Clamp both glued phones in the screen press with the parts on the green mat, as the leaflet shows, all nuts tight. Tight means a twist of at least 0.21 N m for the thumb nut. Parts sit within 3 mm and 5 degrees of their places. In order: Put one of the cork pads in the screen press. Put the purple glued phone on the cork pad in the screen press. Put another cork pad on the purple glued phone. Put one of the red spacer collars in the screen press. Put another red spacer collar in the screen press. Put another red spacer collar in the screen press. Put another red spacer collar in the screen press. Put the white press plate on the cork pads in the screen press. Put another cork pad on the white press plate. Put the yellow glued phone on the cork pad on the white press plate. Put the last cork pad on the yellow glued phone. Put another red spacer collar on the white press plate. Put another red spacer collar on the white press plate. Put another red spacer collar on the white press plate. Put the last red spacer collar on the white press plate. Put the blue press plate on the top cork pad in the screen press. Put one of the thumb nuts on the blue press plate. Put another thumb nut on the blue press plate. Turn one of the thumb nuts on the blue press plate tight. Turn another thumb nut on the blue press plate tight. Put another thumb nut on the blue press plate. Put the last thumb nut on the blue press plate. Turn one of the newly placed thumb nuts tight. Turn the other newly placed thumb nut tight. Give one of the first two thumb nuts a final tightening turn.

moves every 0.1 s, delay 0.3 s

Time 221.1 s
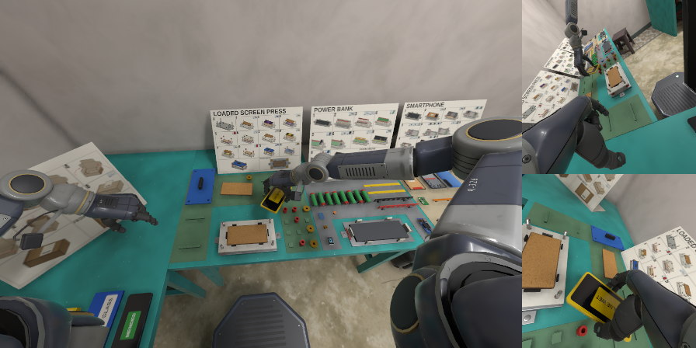C549 R519642344500600500414500551065t515509624i523589626m506588625r490542556l478542551e600546305 L412624305500600500403501475051t515498624i515408626m506456574r490460566l479461559e377572225

R491499487500511500500e514533497
R488500485500513500500e508538499
R484499480500517500500e500541503 Le500500503
R481499477501519500500e489538507
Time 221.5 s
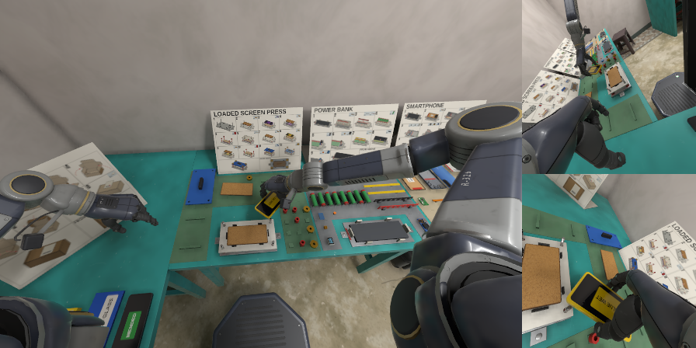C549 R515642339500600499422500562065t515509624i523589626m506588625r490542556l478542551e598546306 L412624305501600501403501475051t515498624i515408626m506456574r490460566l479461559e378572225

R480498476501519500500e482535510
R481499476500519500500e474532512
R482499476500519499500e467529514
R481499476500519499500e459527514
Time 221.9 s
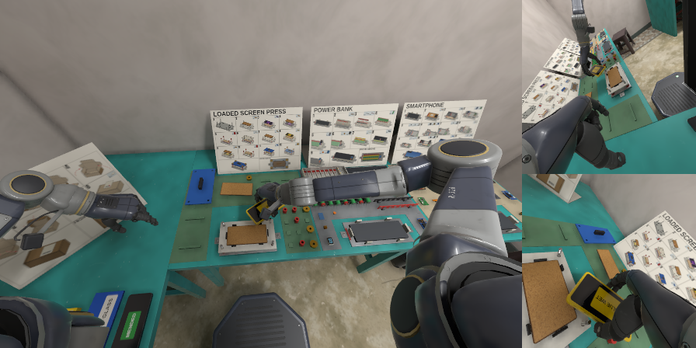C549 R508642331500600500439500580065t515509624i523589626m506588625r490542556l478542551e598563307 L412624305500600500403501475051t515498624i515408626m506456574r490460566l479461559e377572225

R481500476500520500500e456523513
R482501477500519500500e456522509
R484502479500517499500e458522505
R489507484500512499500e468518501
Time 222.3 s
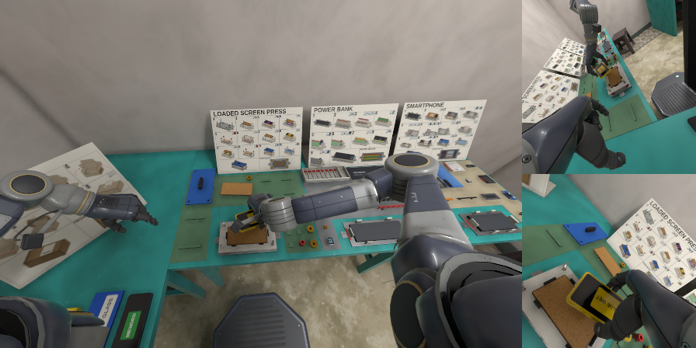C549 R499642321500600500465500594065t515509624i523589626m506588625r490542556l478542551e585577313 L412624305500600501403501475051t515498624i515408626m506456574r490460566l479461559e377572225

R494514490500507500500e482514498
R499514496e493509497
R501509499e498504498
R501504499
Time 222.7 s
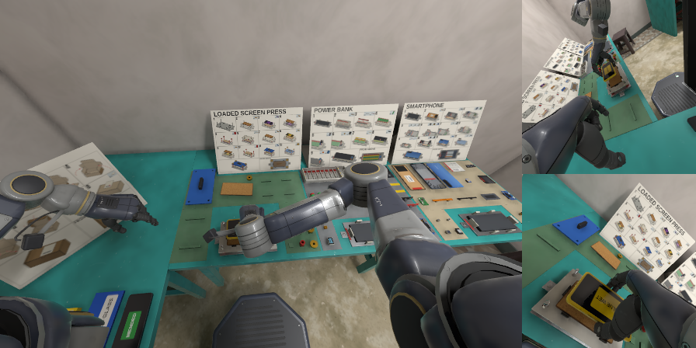C549 R492643312500600500489500599065t515509624i523589626m506588625r490542556l478542551e568586315 L412624305501600501403501474051t515498624i515408626m506456574r490460566l479461559e378572225

R501501499500500500500
hold
hold
hold
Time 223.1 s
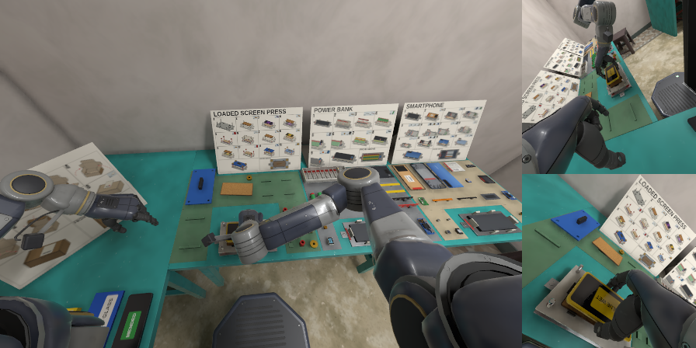C549 R491648311500600500492500600065t515509624i523589626m506588625r490542556l478542551e566589314 L412624305500600501403501475051t515498624i515408626m506456574r490460566l479461559e377572225

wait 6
R501501499500500498500
R501504499501500496500
R501507499501500497500
R501509499
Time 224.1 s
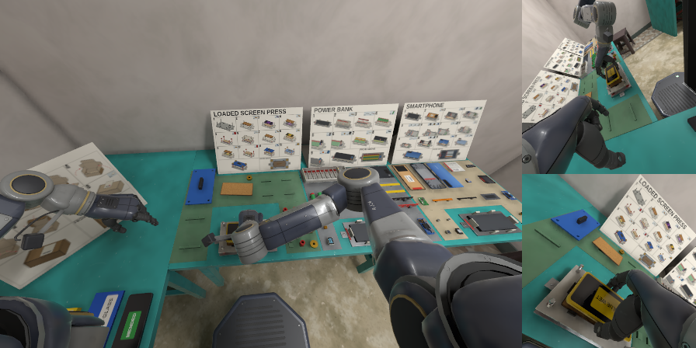C549 R491648311500600500492500600065t515509624i523589626m506588625r490542556l478542551e566589314 L412624305501600501403501475051t515498624i515408626m506456574r490460566l479461559e378572225

R501508499
R501506499
R501503500
hold
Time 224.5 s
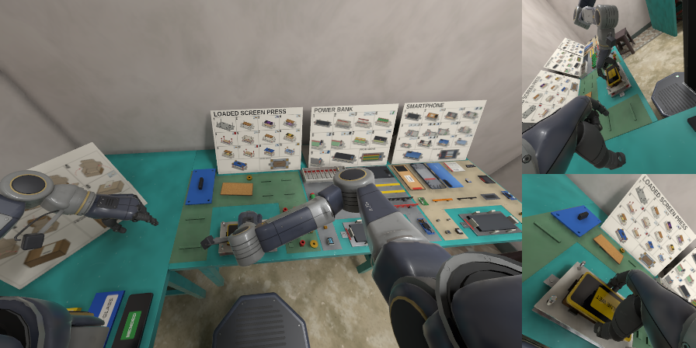C549 R492651311504600501492500600065t515509624i523589626m506588625r490542556l478542551e564590314 L412624305501600501403501475051t515498624i515408626m506456574r490460566l479461559e378572225

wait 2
R501500499t499509500i500498500m500493499
R501501499t500499500i500499500m500499500
Rt500499500i500502500m500501500
Rt500498500i500503500m500503500
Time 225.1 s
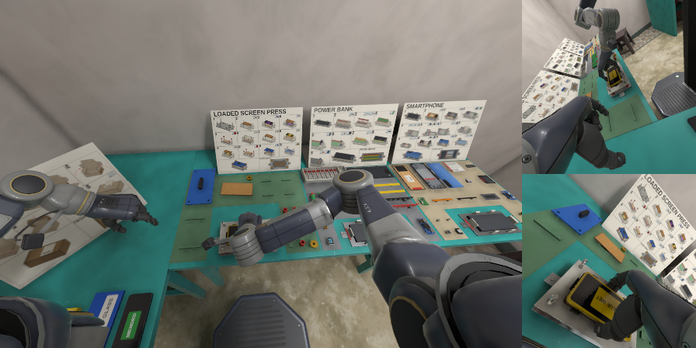C549 R492653312504600501492499600065t515508624i523589626m506588625r490542556l478542551e564591313 L412624305501600501403501475051t515498624i515408626m506456574r490460566l479461559e378572226

Rt500497500i500505500m500504500
Rt500493500i500507500m500504500r500499502l500499501
Ri500508499r500497503l501497503
R501499499t500496500i500508499r500499506l500499504
R501492499i500503499m500502500r500499504l500499503
R501484500i500499500r500500503l501499506e500491504
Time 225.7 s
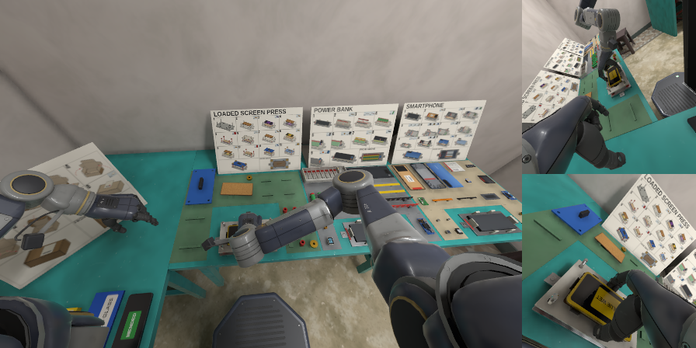C549 R492654312504600501492499600075t515503624i523594626m506592625r490542556l478542551e563591314 L412624305501600501403501475051t515498624i515408626m506456574r490460566l479461559e378572226

R500477506i500495500r500500502e500486506
R497473514i500494500r500500502
R493480526500501500500r500500502
R490490537500502501500r500500502e500489504
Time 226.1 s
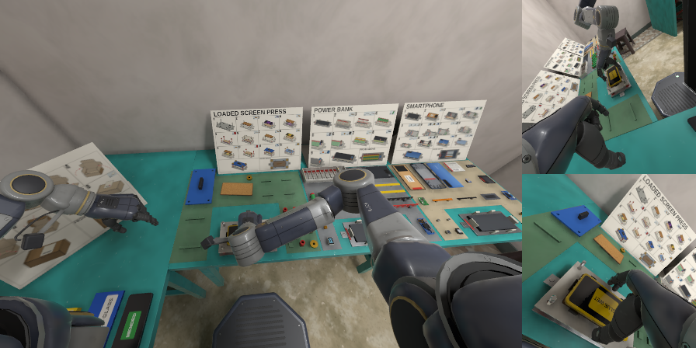C549 R492650312504600501492499600083t515499624i523600626m506594625r490540562l478539556e564589314 L412624305501600501403501475051t515498624i515408626m506456574r490460566l479461559e378572226

R489496543501502501500r500500502e499491503
R488499546501502501500e496493503
R488503547501503502500e493496502
R488507547501503502500e490499501
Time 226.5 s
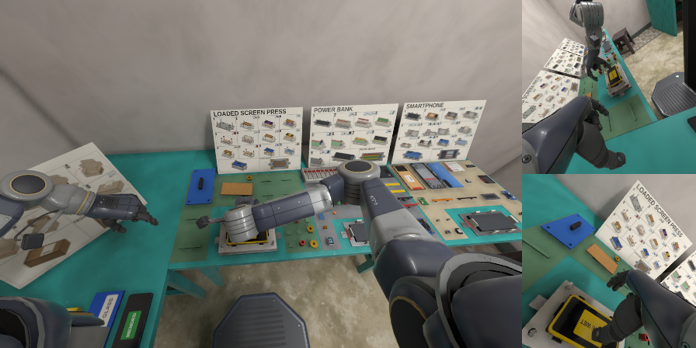C549 R488642323503600501494500600080t515499624i523594626m506594625r490540564l479539559e564584316 L412624305501600501403501475051t515498624i515408626m506456574r490460566l479461559e378572226

R489511546501502501500e486500501
R489515544501502502500e484503500
R489517541502502502500e482505499
R491516536502502501500e480505498
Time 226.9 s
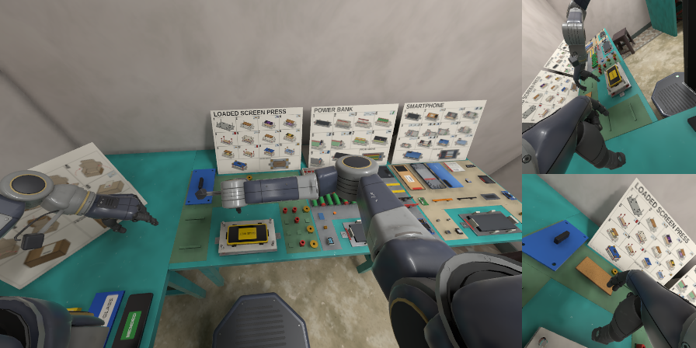C549 R483644344502600501498499600080t515499624i523594626m506594625r490540566l479539559e561582317 L412624305500600501403501475051t515498624i515408626m506456574r490460566l479461559e378572225

R493512527
R496508517501501501500
R498505509
R500502504
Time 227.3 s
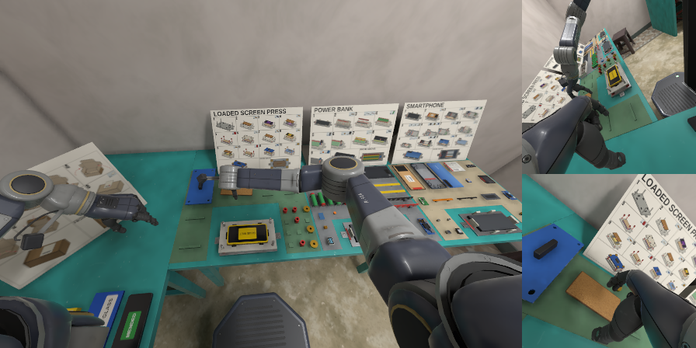C549 R478650362501600502501498600080t515499624i523594626m506594625r490540566l479539559e553583317 L412624305500600501403501475051t515498624i515408626m506456574r490460566l479461559e378572225

R501501501
R501500500
hold
hold
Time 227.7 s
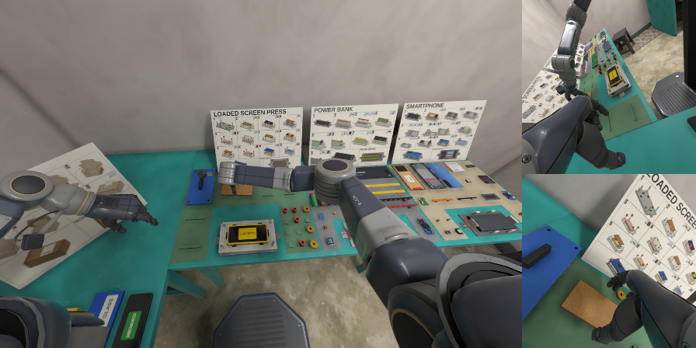C549 R476653368500600502502498600080t515499624i523594626m506594625r490540566l479539559e549584316 L412624305500600501403501475051t515498624i515408626m506456574r490460566l479461559e378572225

hold
Rt500499500i499502500m500494499
Rt500496500i497506500m499473491
Rt500492499i494509499m499458474
Rt500490499i493509498m500460460
Rm501477460
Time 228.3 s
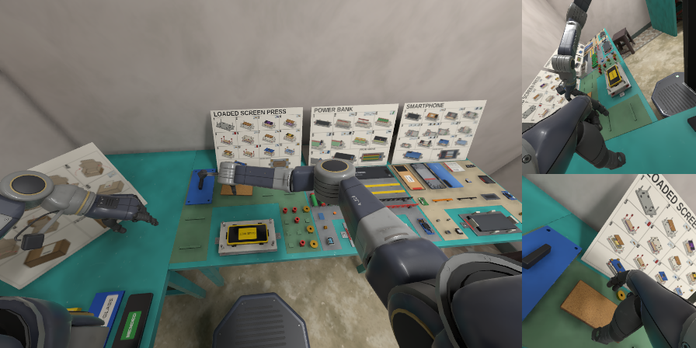C549 R476653368500600503502497600080t515499624i523594626m506593625r490540566l479539559e549584316 L412624305501600501403501475051t515498624i515408626m506456574r490460566l479461559e378572225

Rm500491476
Rm501498491
Rm500499497
hold
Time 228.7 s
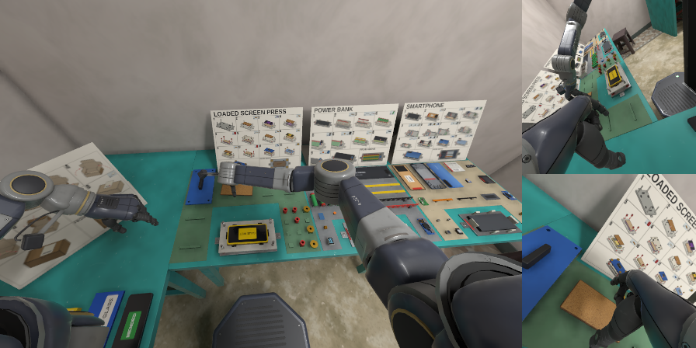C549 R476653368500600503502497600071t515489623i516605624m505546585r490540566l479539559e549584316 L412624305501600501403501475051t515498624i515408626m506456574r490460566l479461559e378572225

hold
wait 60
R501508499t500510502i500489502
R502515499500501501500
R502517499t500508501i500492501
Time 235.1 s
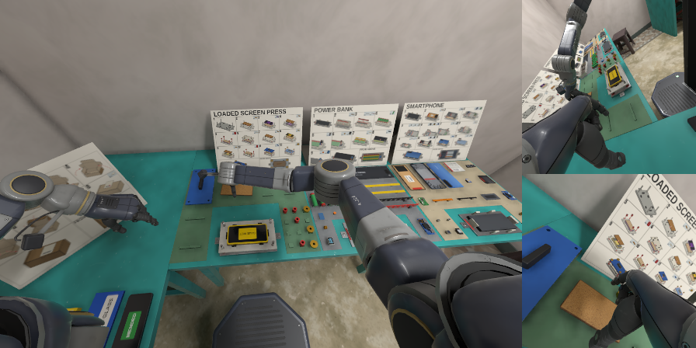C549 R476653368500600503502497600071t515488623i515605624m506543575r490540566l479539559e549584316 L412624305501600501403501475051t515498624i515408626m506456574r490460566l479461559e378572225

R501515499t500508500i500494500
R501511499t500510500i500489500
R501506499t500510500i500489500
Rt500501500i500498500
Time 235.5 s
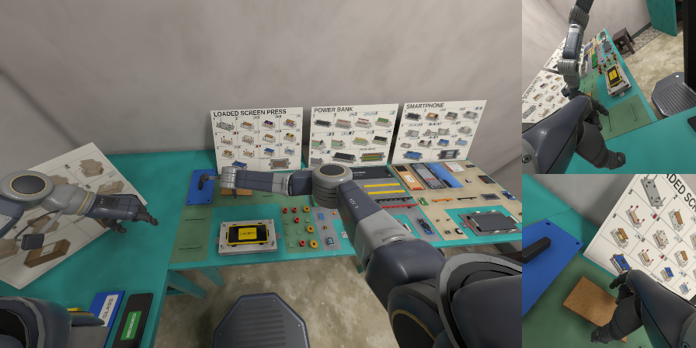C549 R476660368500600502503498600056t515498625i515595626m506543575r490540566l479539559e548587315 L412624305501600501403501475051t515498624i515408626m506456574r490460566l479461559e378572225

Rt500507500i500493500m500500498r500501499l500501499
Rt501515500i501485500m500500497r500500497l500500497
Rt501520499i501480499m500500497
Rm500500497r500500497l501500497
Rt501521498i502480498m500500497r500500497l501501497
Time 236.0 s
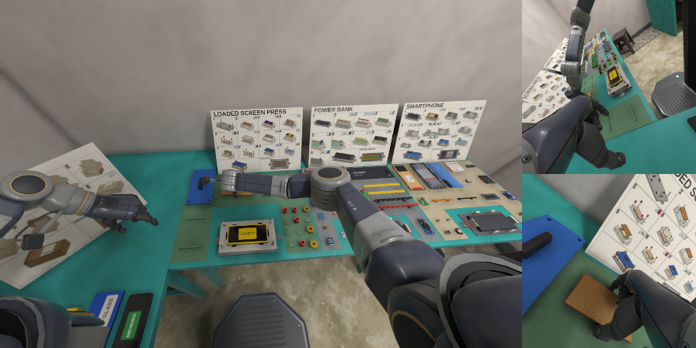C549 R476662368500600502503498600045t515505625i515587625m506543574r490540565l479539559e548589314 L412624305501600501403501475051t515498624i515408626m506456574r490460566l479461559e378572225

R501498499m500500497
R502489496m500500497r500500497l500500498e501492504
R503478492i501480498m500500497l500500498
R507474479500499500500m501500497r500501497l500500498
